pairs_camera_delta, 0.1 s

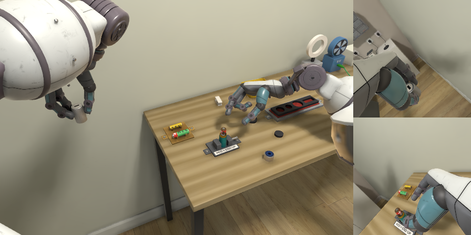R 203 -9 859, -58 81 -4, -66 -44 61, 29, tips 22 23 153, 22 92 155, 8 54 93. L -255 -23 671, 6 78 62, 98 -16 11, 20, tips 21 -37 153, 34 -77 155, 9 -79 154. Base. Camera 643, -6 -78 -62

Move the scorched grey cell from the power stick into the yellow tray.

R: position x=-11 y=+3 z=+0 rotation rx=-0.3 ry=-0.5 rz=-0.3 grip=+1 thumb thumb_x=+0 thumb_y=+0 thumb_z=+0 index index_x=+0 index_y=+0 index_z=+0 middle middle_x=+0 middle_y=+0 middle_z=+0 | L: position x=-13 y=-1 z=-5 rotation rx=+0.0 ry=-0.3 rz=+0.3 grip=-15 thumb thumb_x=+2 thumb_y=-16 thumb_z=-5 index index_x=-1 index_y=+9 index_z=-3 middle middle_x=+0 middle_y=+7 middle_z=-3 | base forward=+0 left=+0 turn_left=+0.0
